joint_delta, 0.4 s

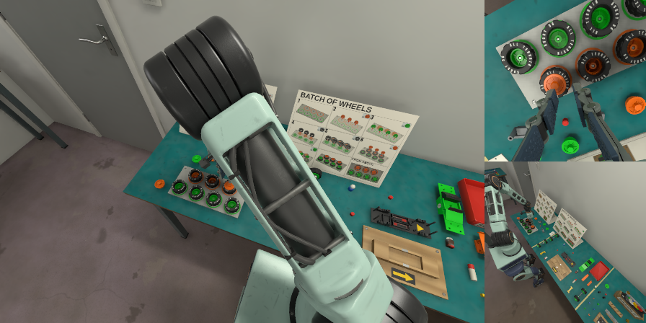R joints -68 48 -26 106 36 34 28, 348 359 82, -1 1 -100, 16 99 1, 27. Torso joints 402. Base. Camera -13 160 767, 53 20 -82, 35 -94 0

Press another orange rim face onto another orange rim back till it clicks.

R500596450301512625628500 B500500500
